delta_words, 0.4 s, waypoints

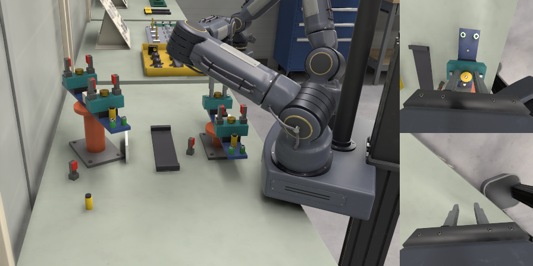R 162 564 1580, 0 100 0, 81 0 -59, 36. L 85 536 1358, 0 100 -1, 99 0 17, 33. Base. Camera 1536, 2 45 89, 100 -4 0

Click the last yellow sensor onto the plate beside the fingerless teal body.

R right 0 tipaway 0 L right 1 ccw 33 open 1 B500500500
